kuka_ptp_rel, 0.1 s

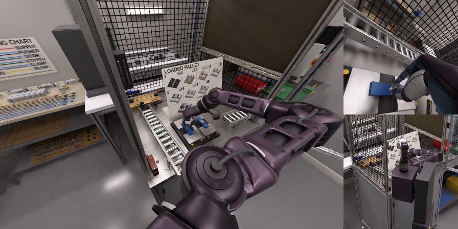R joints 89 131 -101 113 122 -52 -61, 217 -458 74, 7 4 -100, 88 46 8, 8, tips 13 23 105, 13 51 106, 6 37 56, -8 34 50, -18 34 45. Torso joints 689. Base. Head -60 43. Camera 90 -76 515, 36 -63 -68, -87 -50 0

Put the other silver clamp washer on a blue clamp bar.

PTP_REL {A1 0.06, A2 -0.07, A3 -0.23, A4 -0.06, A5 -0.04, A6 0.15, A7 -0.09}
GRIP(0.0)
